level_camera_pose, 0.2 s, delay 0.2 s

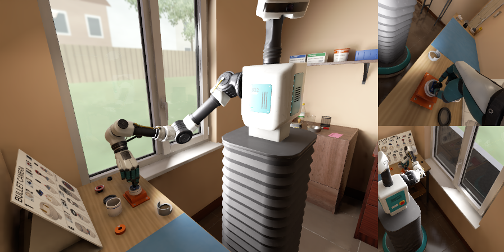R -259 436 680, 0 100 0, 65 0 -76, 11, tips 16 28 124, 15 65 125, 7 43 74, -10 40 66, -21 39 60. Base. Camera 520, -1 28 96, 100 5 0
R435609420500600500565500424011t500500500i500500500m500500500r500500500l500500500 B500500500

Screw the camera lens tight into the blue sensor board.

R435609420500600500564500423005t500505500i500497500
